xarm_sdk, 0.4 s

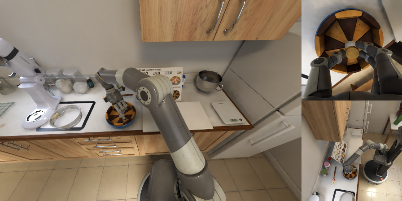R 443 494 80, -9 -14 -99, -51 -84 17, 38, tips 0 -30 175, 30 19 175, 0 32 178, -30 102 174. Base. Head 11 47. Camera 18 171 694, 67 13 -73, 18 -98 0
arm.set_servo_cartesian([442.7, 494.2, 79.8, 170.2, 0.2, -31.3])
arm.set_gripper_position(215)
arm.move_thumb(0.0, -29.8, 174.9)
arm.move_index(30.3, 18.8, 175.2)
arm.move_middle(0.0, 32.0, 178.2)
arm.move_ring(-30.3, 102.3, 173.8)
base.move(0.0, 0.0, 0.0)
head.move(10.7, 47.1)

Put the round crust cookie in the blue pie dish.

arm.set_servo_cartesian([441.0, 494.0, 73.0, 164.6, 0.5, -31.3])
arm.set_gripper_position(134)
arm.move_thumb(0.0, -21.2, 172.5)
arm.move_index(30.3, 19.3, 175.1)
arm.move_middle(0.0, 17.2, 174.2)
arm.move_ring(-30.3, 106.1, 171.3)
head.move(10.6, 47.1)
